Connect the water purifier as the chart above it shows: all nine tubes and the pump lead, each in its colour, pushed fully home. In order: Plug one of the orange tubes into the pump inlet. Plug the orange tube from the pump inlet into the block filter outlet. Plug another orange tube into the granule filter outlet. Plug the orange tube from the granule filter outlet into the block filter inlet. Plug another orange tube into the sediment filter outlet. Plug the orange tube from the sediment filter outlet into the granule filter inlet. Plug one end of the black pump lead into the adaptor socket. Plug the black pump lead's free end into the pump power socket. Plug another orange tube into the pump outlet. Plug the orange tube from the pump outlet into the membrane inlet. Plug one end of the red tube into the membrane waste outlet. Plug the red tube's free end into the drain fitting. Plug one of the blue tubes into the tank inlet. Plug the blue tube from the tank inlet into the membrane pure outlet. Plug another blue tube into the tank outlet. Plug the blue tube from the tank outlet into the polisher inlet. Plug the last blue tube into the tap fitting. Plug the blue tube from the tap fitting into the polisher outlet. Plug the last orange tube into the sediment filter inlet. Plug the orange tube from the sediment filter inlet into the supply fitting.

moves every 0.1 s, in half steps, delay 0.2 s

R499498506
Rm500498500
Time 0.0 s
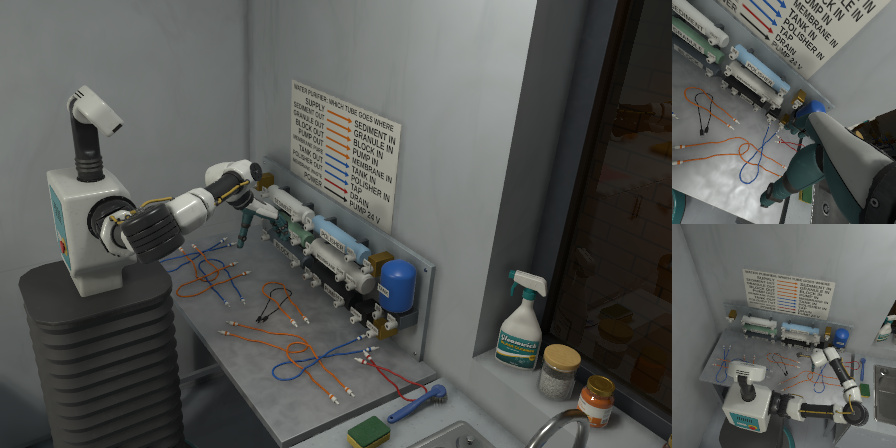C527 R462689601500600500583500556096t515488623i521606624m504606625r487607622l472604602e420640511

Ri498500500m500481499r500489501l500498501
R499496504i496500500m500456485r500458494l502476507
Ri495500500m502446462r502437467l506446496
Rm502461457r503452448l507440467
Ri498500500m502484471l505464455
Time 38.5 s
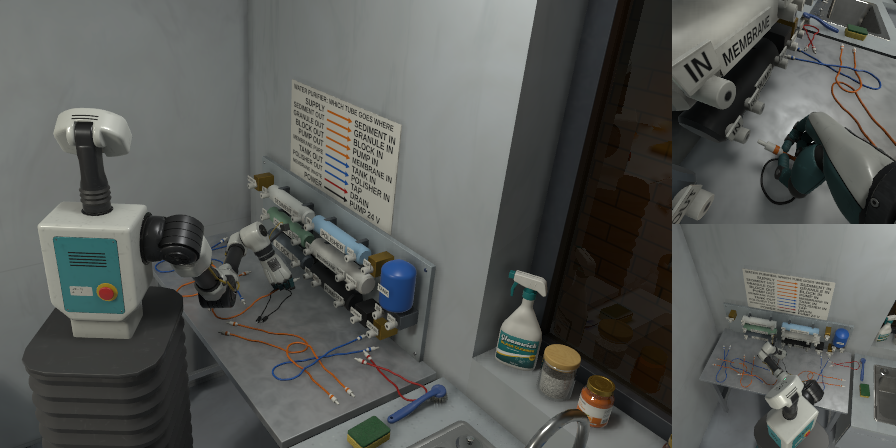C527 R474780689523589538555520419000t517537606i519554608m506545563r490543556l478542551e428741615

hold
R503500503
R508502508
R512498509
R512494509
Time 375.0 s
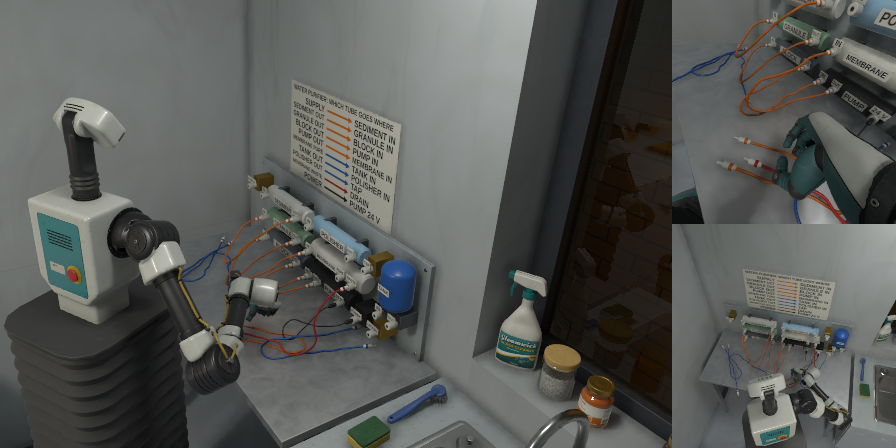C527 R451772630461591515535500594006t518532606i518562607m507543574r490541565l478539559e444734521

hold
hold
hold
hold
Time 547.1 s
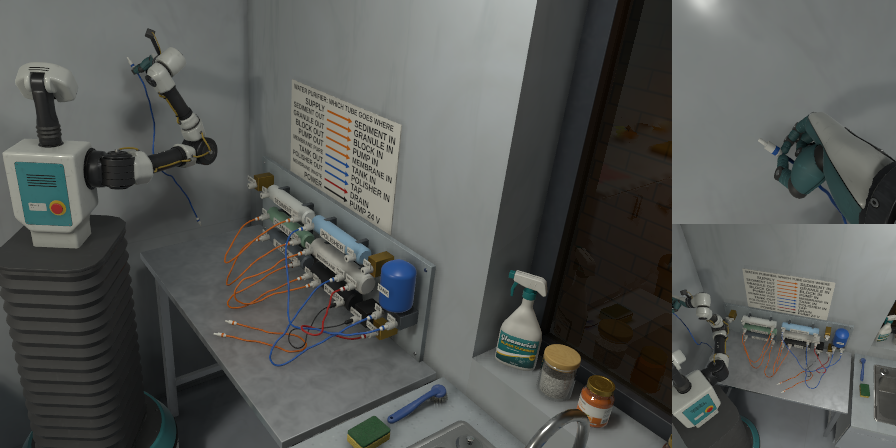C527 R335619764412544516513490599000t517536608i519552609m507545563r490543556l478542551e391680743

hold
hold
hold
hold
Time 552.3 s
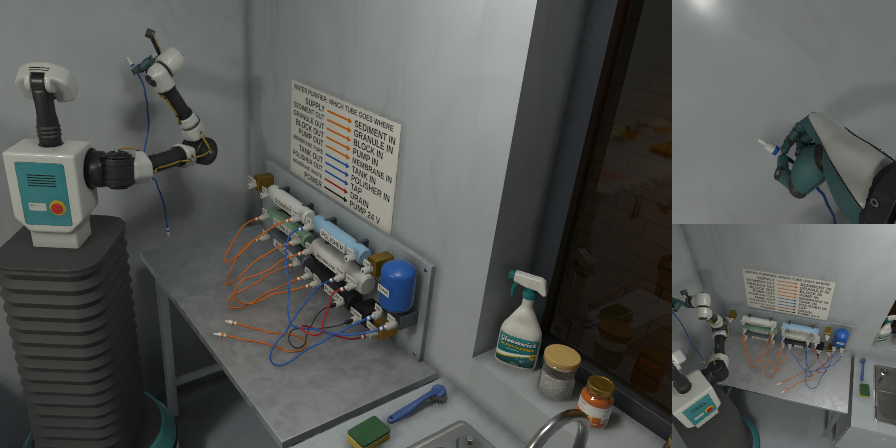C527 R336619764412544518515490598000t517536608i519552609m507545563r490543556l478542551e392680741

B488491447
B487489438
B486488433
B485488431
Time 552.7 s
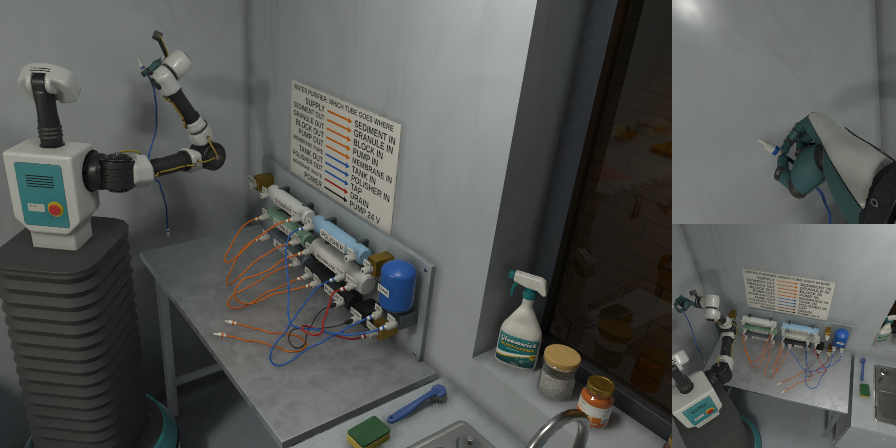C527 R352619754415544529527490596000t517536608i519552609m507545563r490543556l478542551e406679721

B486489433
B488490441
B490491451
B492493464
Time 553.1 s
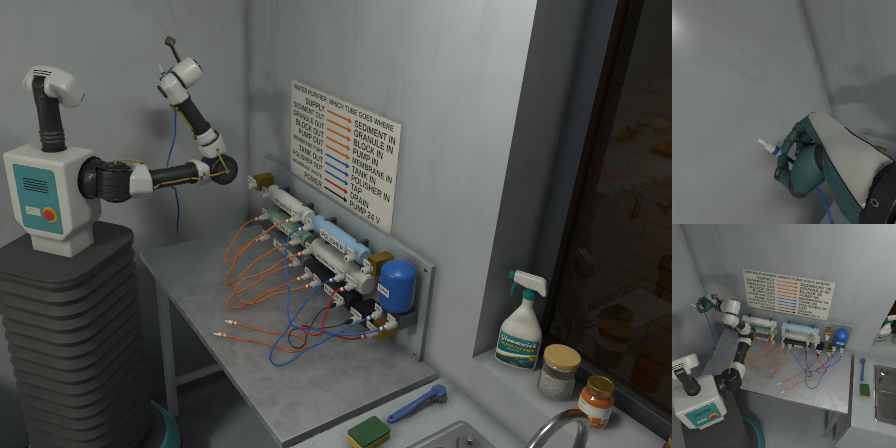C527 R372619735423544545546490588000t517536608i519552609m507545563r490543556l478542551e418680694

B495496479
B498498490
B499497487
B498494473
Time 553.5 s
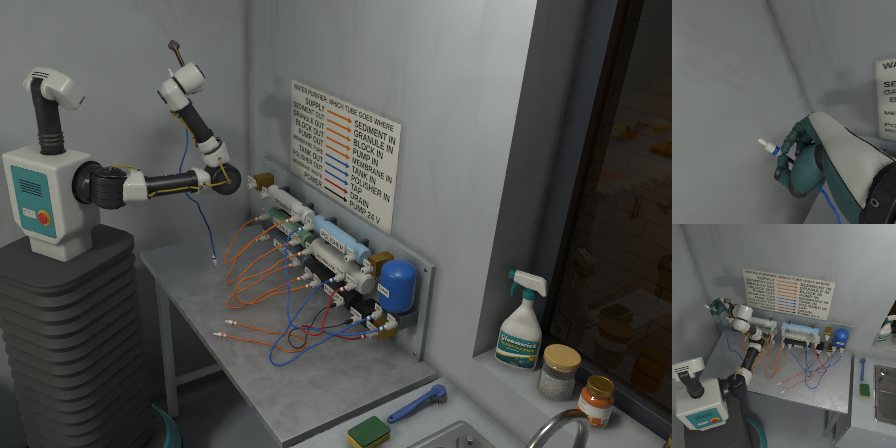C527 R380619724427544552554490584000t517536608i519552609m507545563r490543556l478542551e421679682

B495490457
B493486444
B492484436
B492483432
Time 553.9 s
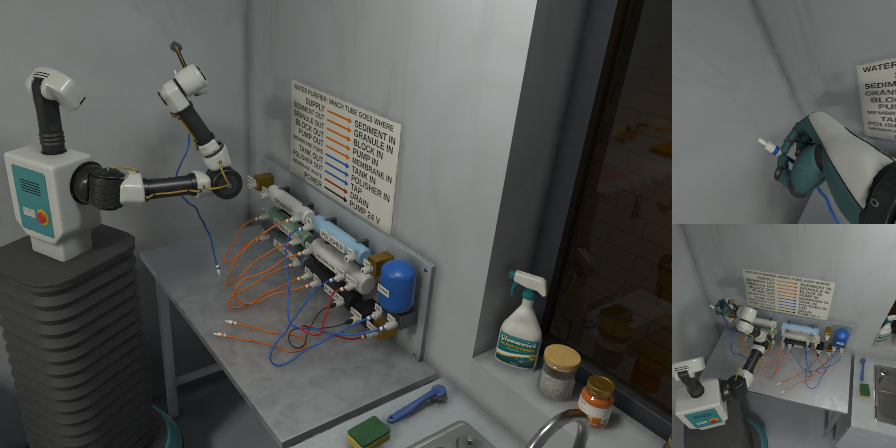C527 R391619713434544561564490576000t517536608i519552609m507545563r490543556l478542551e427679663

B492483430
R492496508500500500500 B492485435
B493487443
B495489453
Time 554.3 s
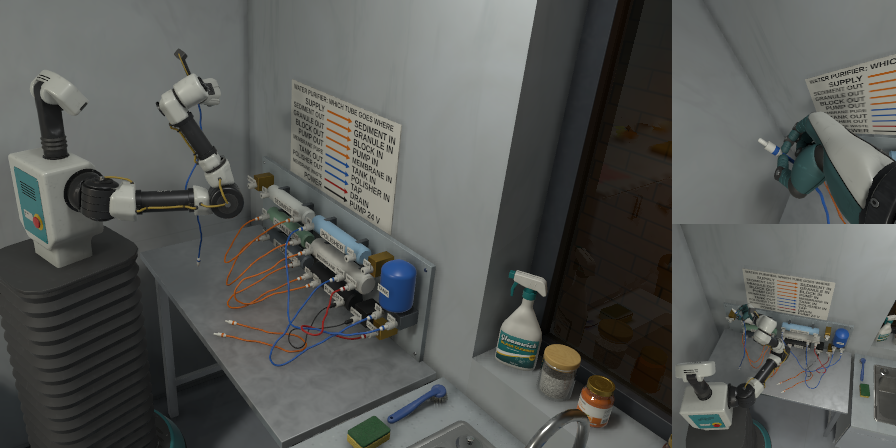C527 R405619690446544572577490563000t517536608i519552609m507545563r490543556l478542551e431680634

B497492467
B498496482
hold
hold
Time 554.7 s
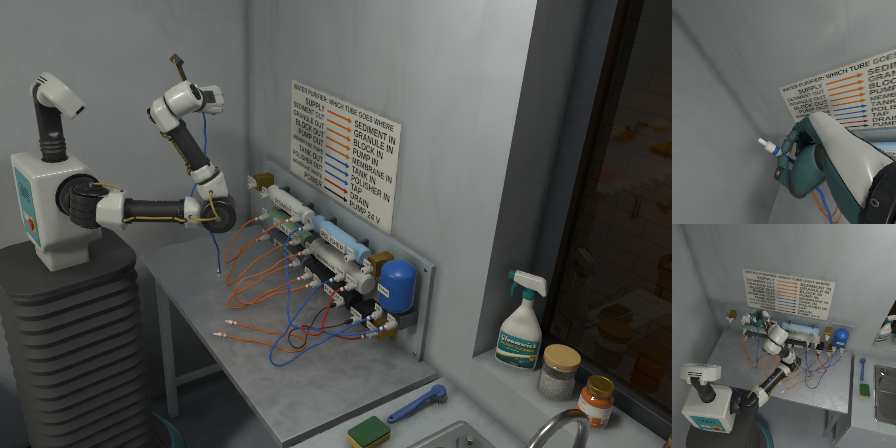C527 R411619673456544578584490553000t517536608i519552609m507545563r490543556l478542551e430680618

hold
hold
hold
hold
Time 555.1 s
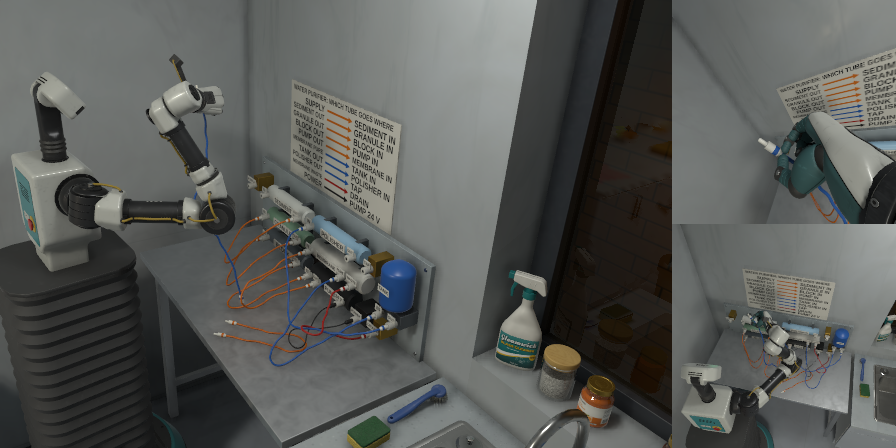C527 R411619675456544578584490553000t517536608i519552609m507545563r490543556l478542551e430680618

hold
hold
R495496503
hold
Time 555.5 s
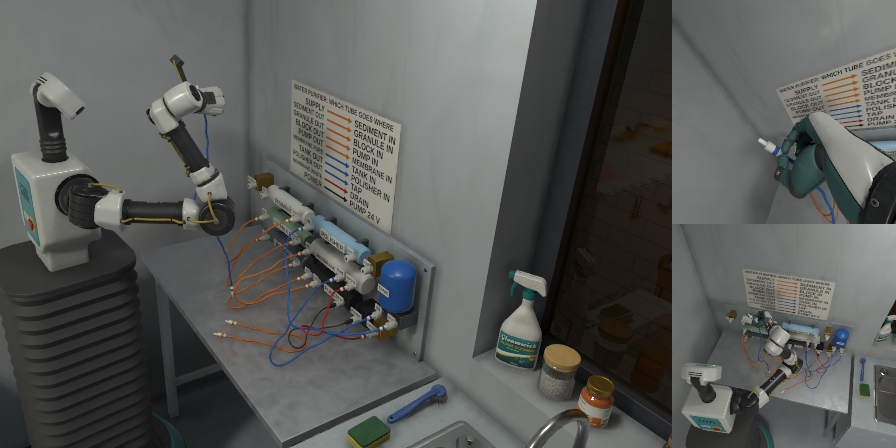C527 R411619674456544578584490553000t517536608i519552609m507545563r490543556l478542551e430680617

hold
hold
hold
hold
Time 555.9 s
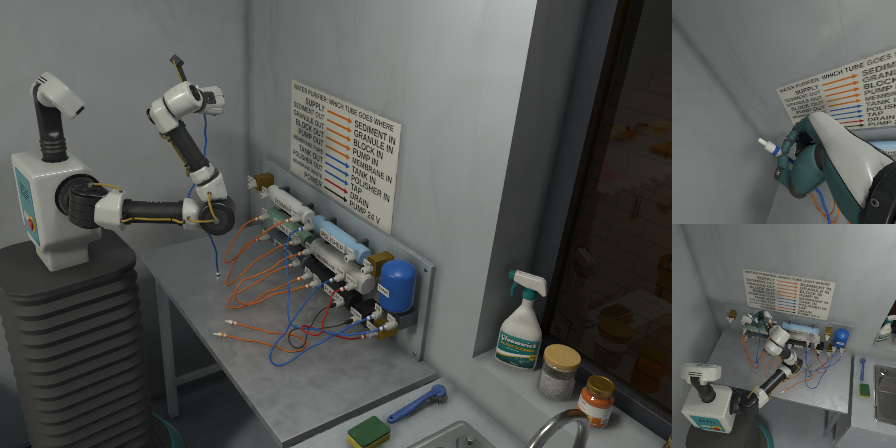C527 R411619674456544578584490553000t517536608i519552609m507545563r490543556l478542551e430680617

hold
hold
hold
hold
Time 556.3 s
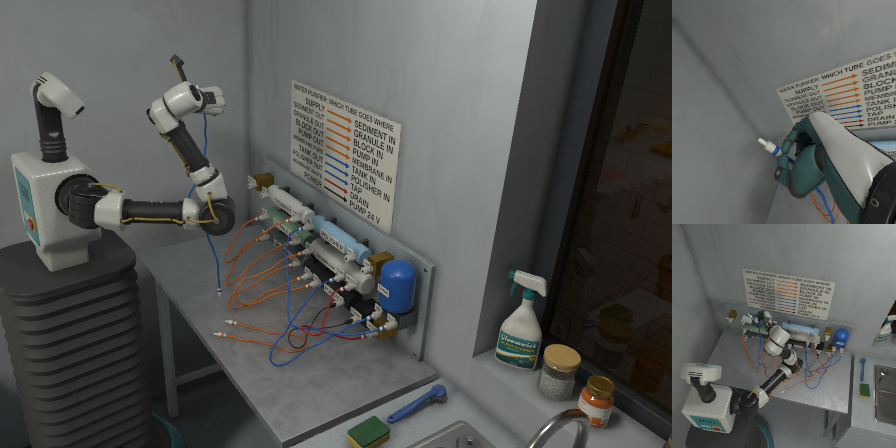C527 R411619674456544578584490553000t517536608i519552609m507545563r490543556l478542551e430680617

R503514488490498498500
R510536473478494497500
R520558453467486501500
R527576440459478508500
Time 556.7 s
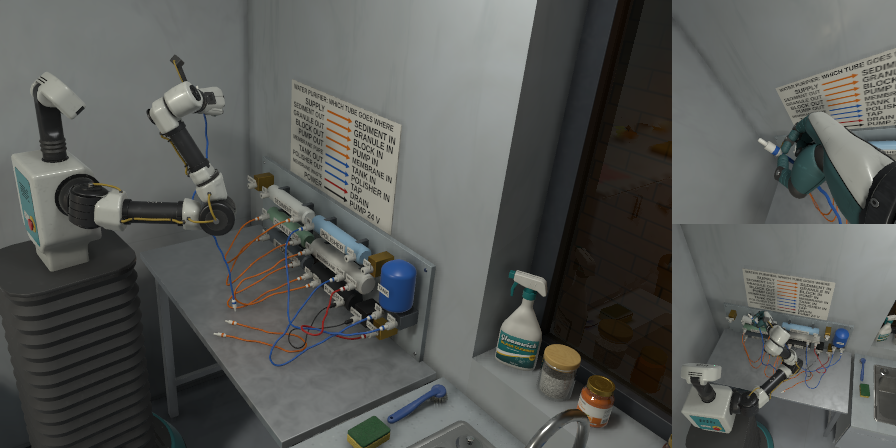C527 R412622672456548576584492554000t517536608i519552609m507545563r490543556l478542551e430680611

R528584437461472520500t502510495i502492495
R528588437464468533500t502511494i502491494
R530588437468468542500t501512494i501490493
R532588437474472545500t501513493i501489492
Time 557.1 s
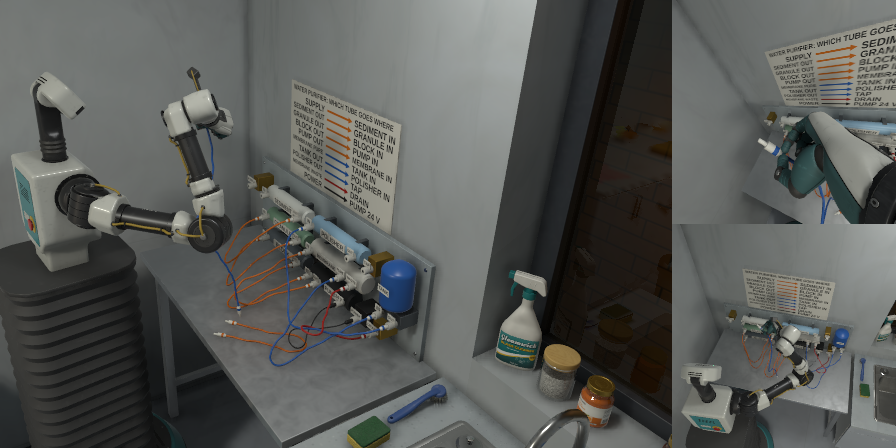C527 R418639659439560551572516567000t518536608i521552609m507545563r490543556l478542551e427683586

R536586436479480540500t502514492i502488491
R541588435481486531500
R543584436482492517500i503488492
R547582436483498504500
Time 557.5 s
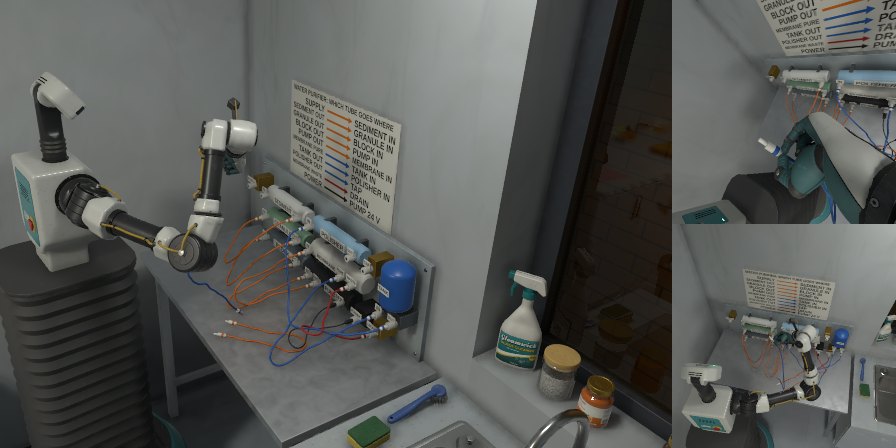C527 R425659644415544528549549572000t517536607i519552609m507545563r490543556l478542551e419686568

R548580439482500498500
R550580439484498497500
R552582438486498497500
R554580438488500497500
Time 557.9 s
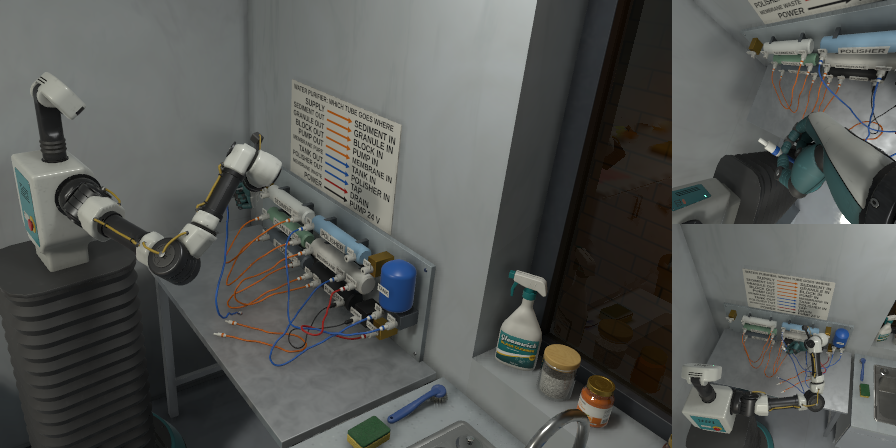C527 R435677629412542521545559567000t517536608i519552609m507545563r490543556l478542551e413684558

R556578441489506495500
R559576445488510491500
R563568454477518483500
R566558467467528474500
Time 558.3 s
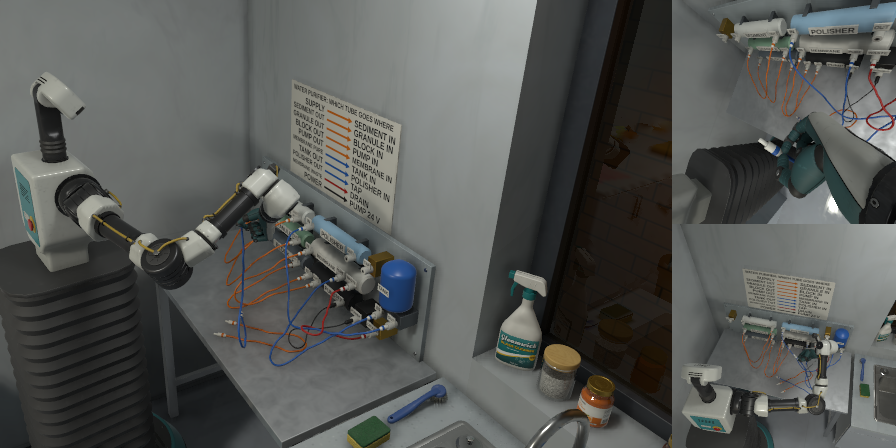C527 R448695616413545520547564561000t517536608i519552609m507545563r490543556l478542551e411685556

R565544482460534467500
R559532494459536464500
R557526500459538462500
R559522503463542461500
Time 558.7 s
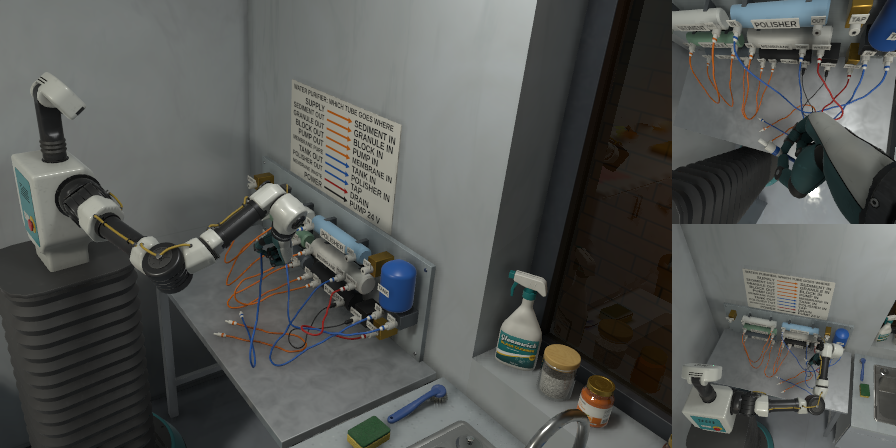C527 R463708609428565523569564533000t517536608i519552609m507545563r490543556l478542551e412689558

R561522503469548463500
R561522503476550462500
R558524505481552463500
R558522507485554464500
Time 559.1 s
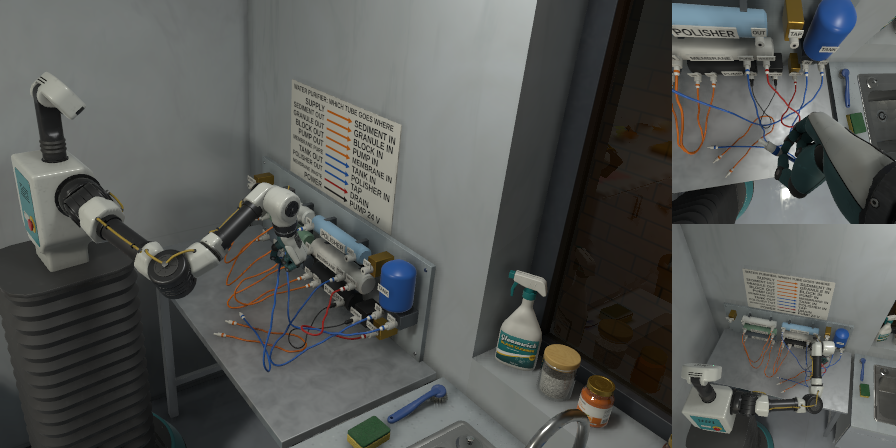C527 R477715608455587522588547493000t517536607i519552609m507545563r490543556l478542551e413698563

R558522508492556463500
R559522511497556465500
R562524516504556464500
R566528525511556468500
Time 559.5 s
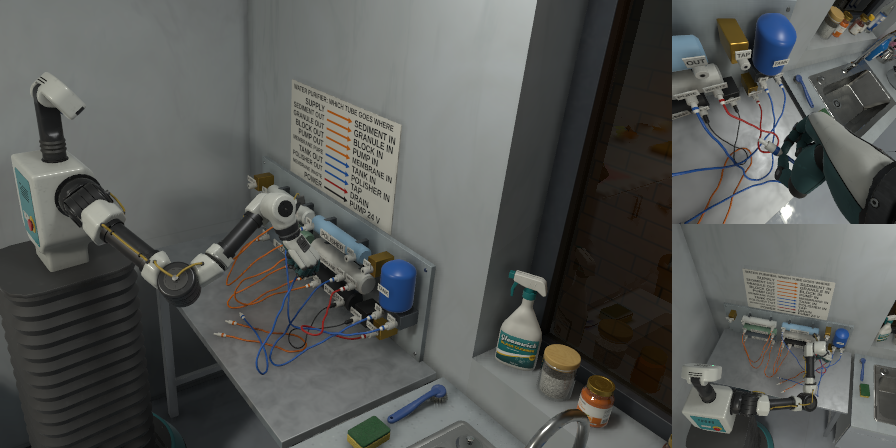C527 R491721608488596525586522455000t517536607i519552609m507545563r490543556l478542551e414712575

R577532539520552476500
R583532553524546485500
R567524551520536492500
R545514538515524499500
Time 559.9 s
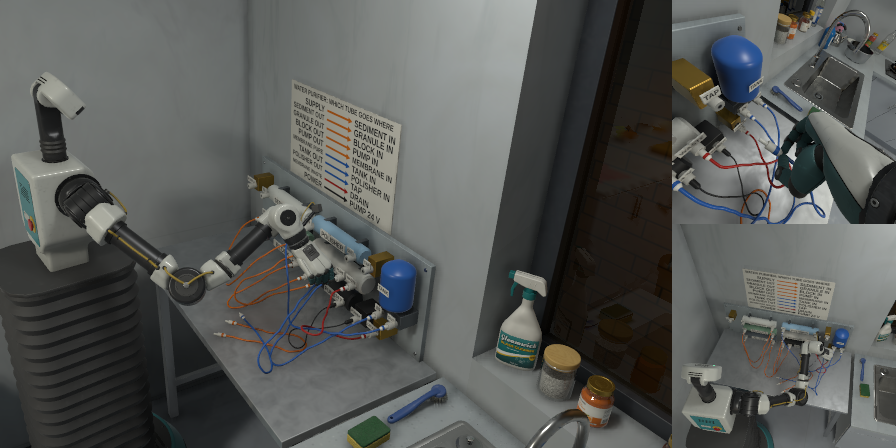C527 R508729614517593533566514427000t517536607i519552609m507545563r490543556l478542551e416720597

R529502527
R517494518
R510492510t502512493i502489493
R505494507t502509495i502492495
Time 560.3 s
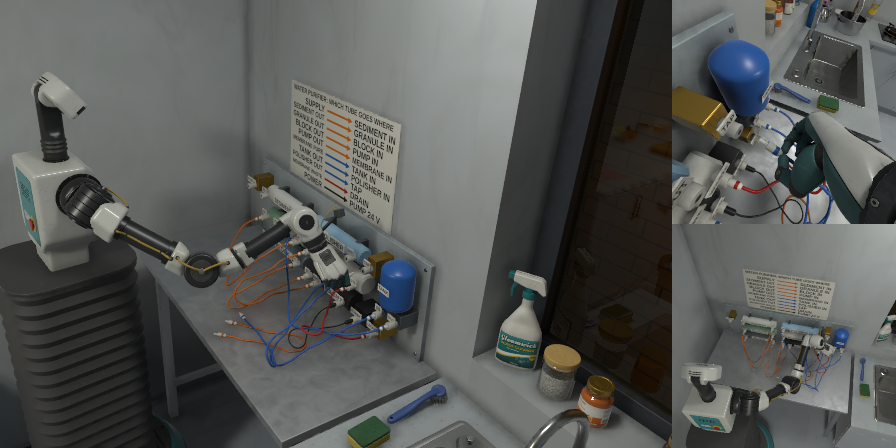C527 R518732621522590538555521419000t517536607i519552609m507545563r490543556l478542551e419716609

Rt501508496i501493496
hold
hold
hold
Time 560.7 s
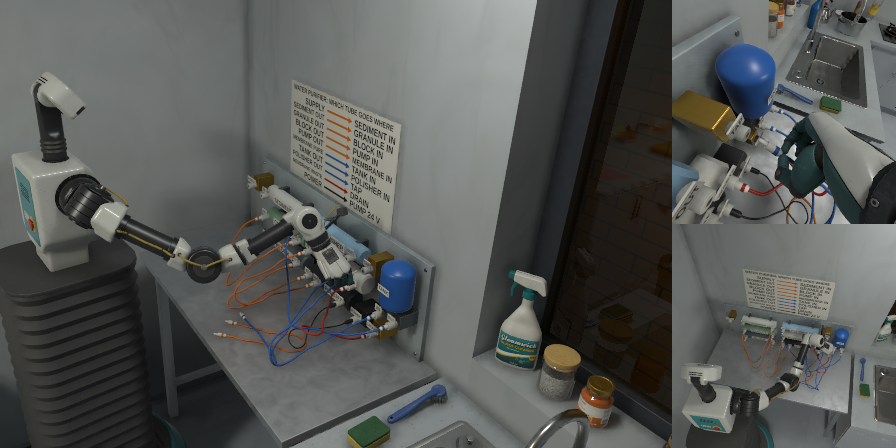C527 R519732622523590538555520419000t517536608i519552609m507545563r490543556l478542551e420715610

R500494500494498509500
R502494500487494520500
R503492503485492523500
R503494503485492521500t502510495i502492495
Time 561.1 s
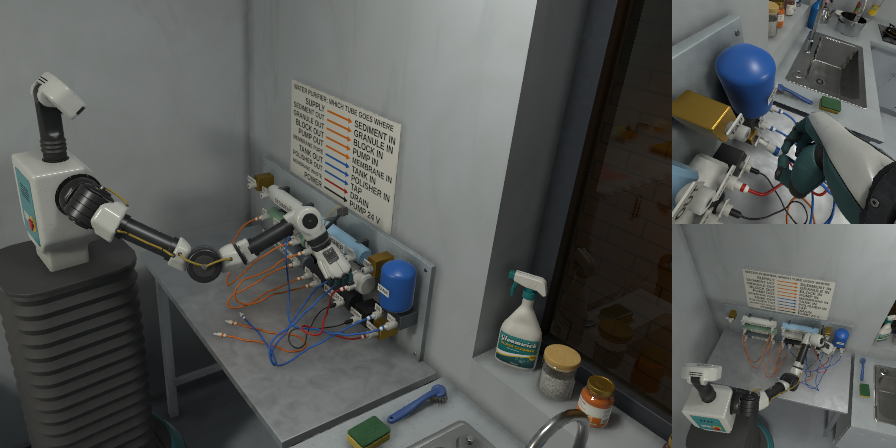C527 R520732622518592536555521419000t517536608i519552609m507545563r490543556l478542551e422710615

R509492506489494514500t502508496i502493496
R514492511495498505500t501509495i501492495
R514492511t501508496i499493496
R508492510t501509495i500493495
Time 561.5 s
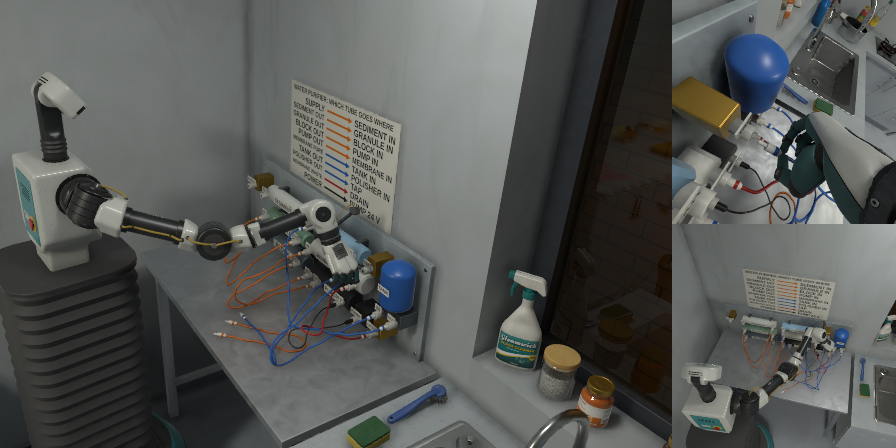C527 R522732623504596528557521420000t518536608i521552609m507545563r490543556l478542551e426697623

R503494507t502508496
R501494504
R501492506t501509495i500492494
Rt501510495i500491494
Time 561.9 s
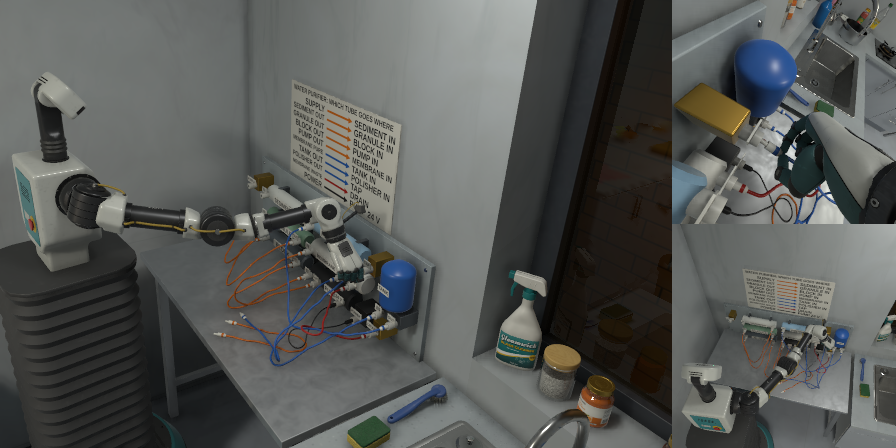C527 R524732624503596528556521420000t517536608i521552609m507545563r490543556l478542551e427691625

Rt501511494i500490493
Rt502513493i502489492
Ri503488492
Rt503514492
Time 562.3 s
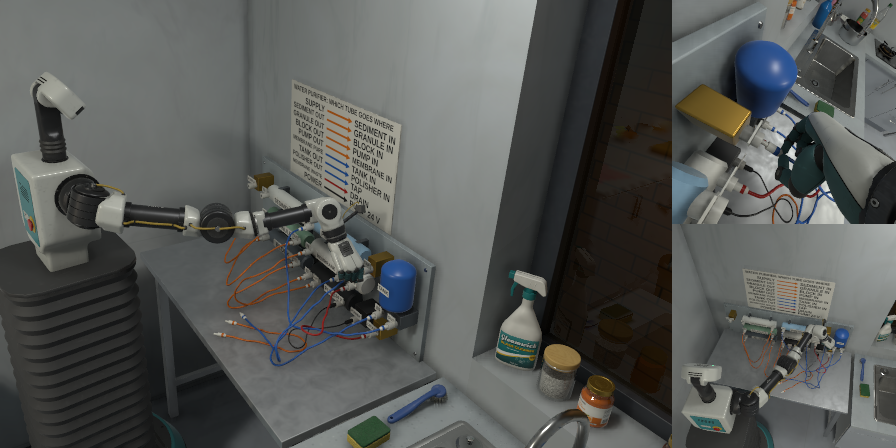C527 R524731624504596528556521420000t516536608i519552609m507545563r490543556l478542551e427690626

R499494504
hold
R499490504
R501488504
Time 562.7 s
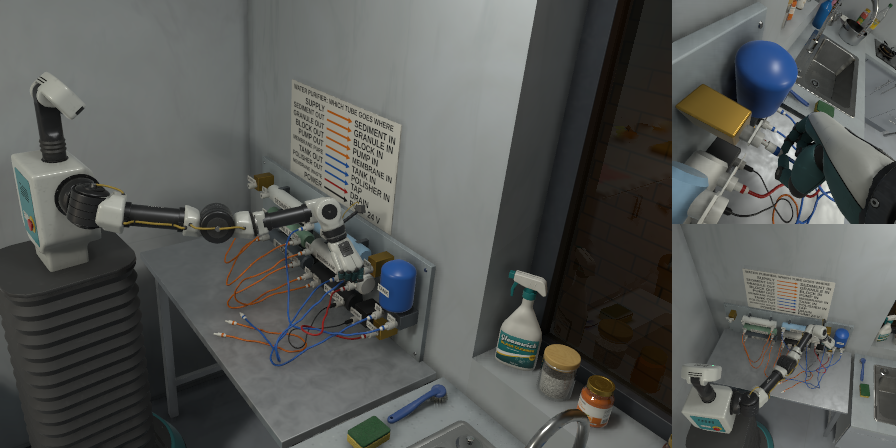C527 R524731624504596528556521420000t516537608i519552609m507545563r490543556l478542551e427690626

R503484505
R503482505
R499488504506502491500
R499490504510506484500
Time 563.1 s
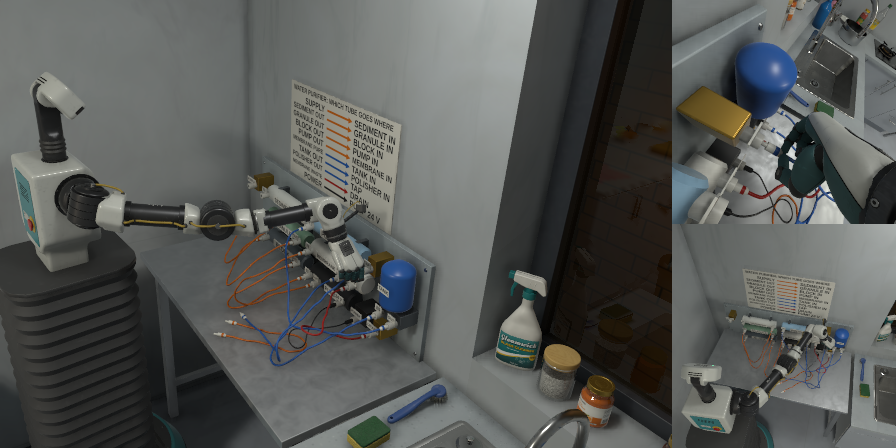C527 R525730624504596528556521420000t516537608i519552609m507545563r490543556l478542551e428686627

R498494502513508480500i503487491
R498492502515508477500
R497492503515506479500
R499490504
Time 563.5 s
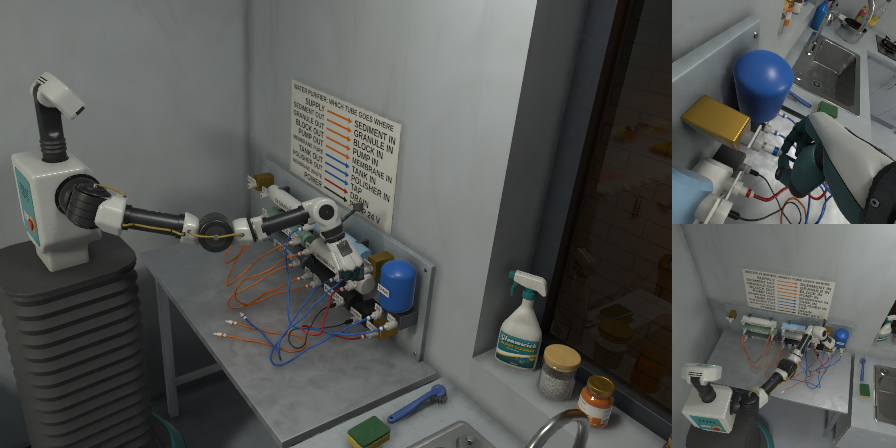C527 R525730625517592535555520419000t516537608i519552609m507545563r490543556l478542551e425703620

R503490507
R506492511503500497500
R507492516
R508490520
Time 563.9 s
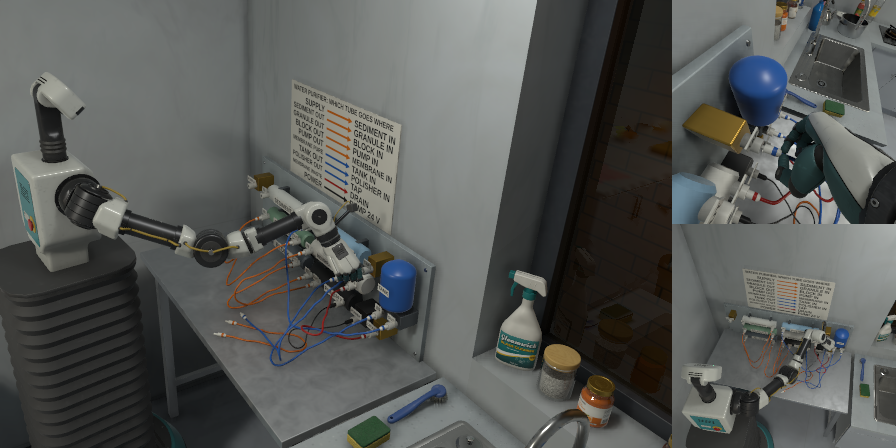C527 R526730625522590538555521419000t516537608i519552609m507545563r490543556l478542551e424706618

R509488523
R512486519
R513484517
R515482516
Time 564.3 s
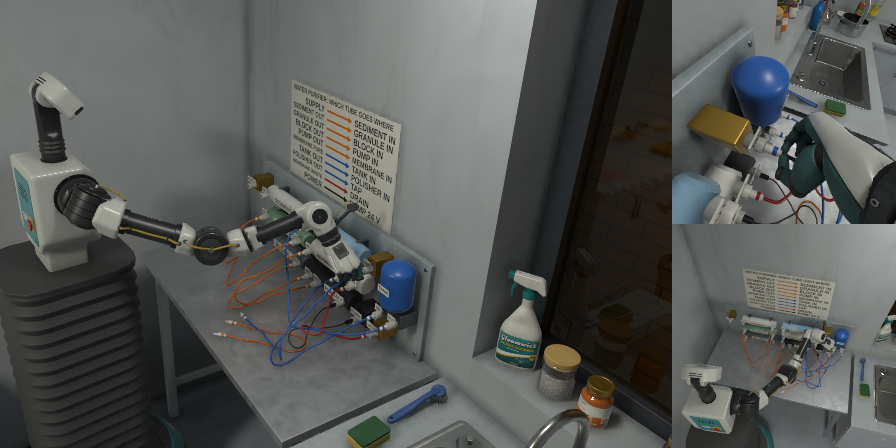C527 R526730626522590538554521419000t516537608i519553609m507545563r490543556l478542551e424704620

R515484514
R516488512
R512490509
R503492507
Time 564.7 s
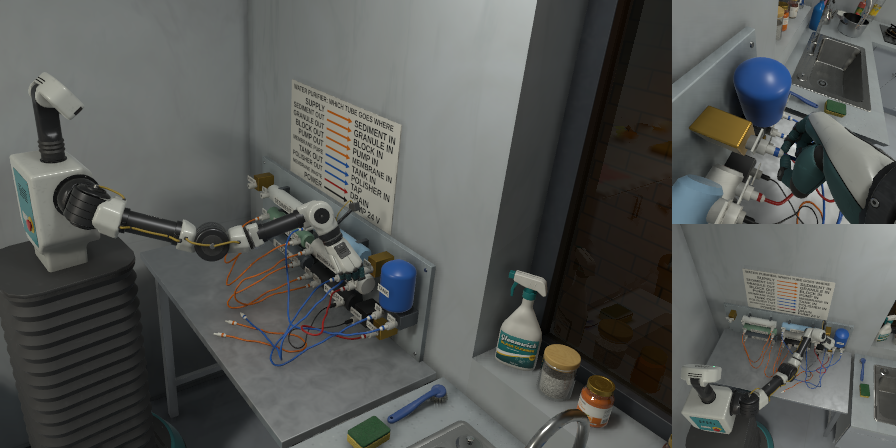C527 R527730626522590538554521419000t513537607i519553610m507545563r490543556l478542551e425702621

R497492503
R495492503
R493492503
hold
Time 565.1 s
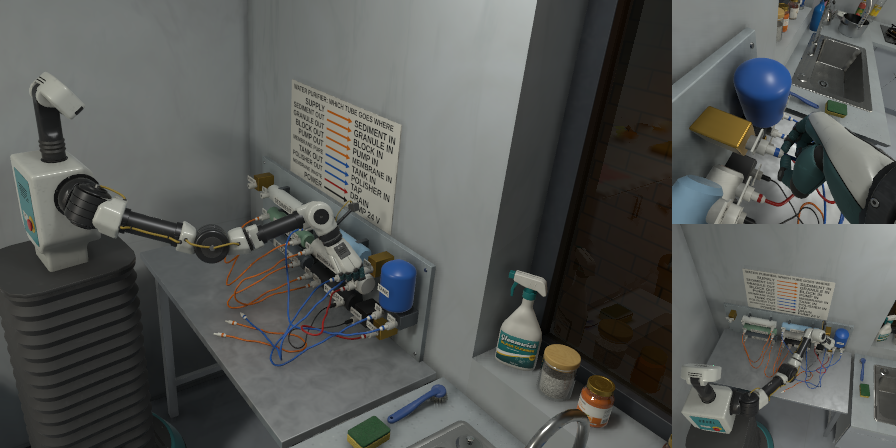C527 R527730626523589538555521419000t513537607i519553610m507545563r490543556l478542551e424705619

R497490503
R501490506
R505490507
hold
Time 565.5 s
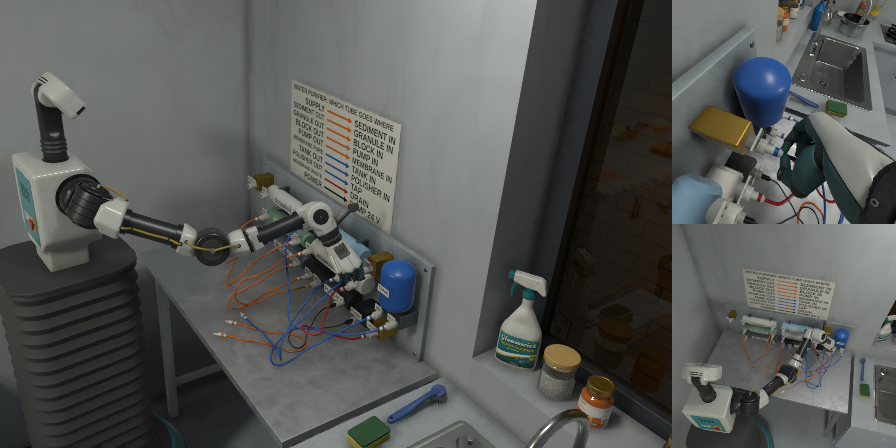C527 R527730626523590538555521419000t514537607i519553610m507545563r490543556l478542551e424705619

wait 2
Rt505512493i503488491
Rt505507496i502494494m500499504r500498502l500499501
Rt504499499i500504497m500499505r500498506l500499504
Rt504495500i499508498m500499509l501498508
